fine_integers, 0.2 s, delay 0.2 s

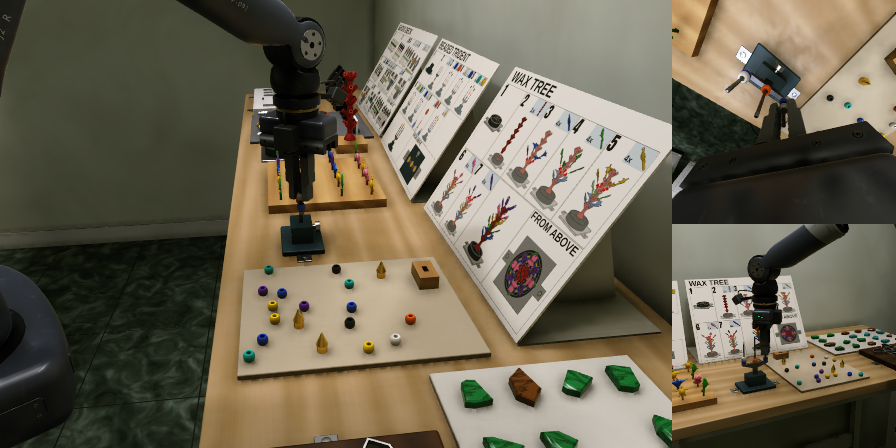R 555 37 106, 0 -1 -100, 40 -92 1, 12. Base. Camera 102 -608 420, 57 70 -43, 77 -63 -1
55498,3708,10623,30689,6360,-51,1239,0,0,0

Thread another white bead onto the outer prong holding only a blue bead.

55477,3696,9805,30733,6368,53,2439,20,0,-1
